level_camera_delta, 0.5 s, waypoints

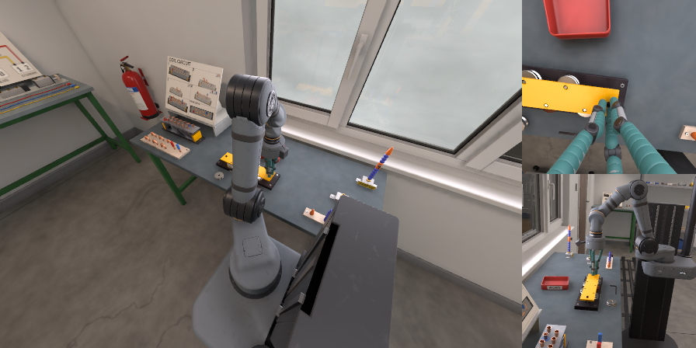R 41 613 540, 0 100 1, 94 0 35, 10. Base. Head -59 49. Camera 670, 0 75 66, 100 0 0

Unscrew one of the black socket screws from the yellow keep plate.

R501500500500499500490
